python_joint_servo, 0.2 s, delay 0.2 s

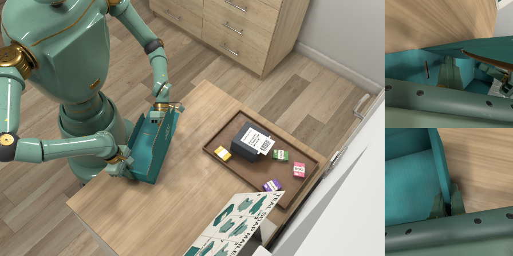R joints 95 51 -112 106 -135 59 35, 539 -231 835, 38 13 -92, 30 -95 0, 9. L joints 39 16 -49 94 55 -55 68, 540 -43 826, 46 -68 -57, -9 -68 73, 0. Torso joints 289. Base. Camera 1040 -605 2061, -29 46 -84, 83 56 2
right.servo_j([1.666, 0.882, -1.946, 1.853, -2.357, 1.028, 0.610])
right.gripper.move(0.009)
left.servo_j([0.676, 0.277, -0.850, 1.642, 0.958, -0.958, 1.191])
left.gripper.move(0.000)
torso.move(0.289)
base.move(0.000, 0.000, 0.000)

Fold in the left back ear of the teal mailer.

right.servo_j([1.659, 0.883, -1.945, 1.854, -2.367, 1.019, 0.618])
right.gripper.move(0.000)
left.servo_j([0.663, 0.384, -0.829, 1.763, 1.162, -1.129, 1.358])
